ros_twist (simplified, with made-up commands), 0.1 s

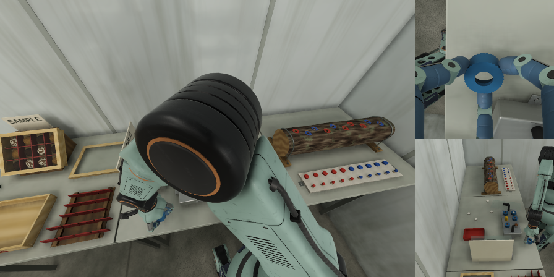R 245 338 870, -1 -1 -100, 91 -41 0, 35, tips 0 -27 146, 22 12 145, -22 13 146. Base. Camera 48 191 1519, 63 -17 -75, -25 -97 0

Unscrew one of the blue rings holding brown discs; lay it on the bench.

twist: {linear: {x: -0.003, y: 0.014, z: -0.079}, angular: {x: 0.00, y: 0.00, z: 0.00}}
gripper: {position: 0.020}
thumb: {thumb_x: 0.000, thumb_y: 0.000, thumb_z: 0.000}
index: {index_x: 0.000, index_y: 0.000, index_z: 0.000}
middle: {middle_x: 0.000, middle_y: 0.000, middle_z: 0.000}
cmd_vel: {linear: {x: 0.000, y: 0.000}, angular: {z: 0.00}}
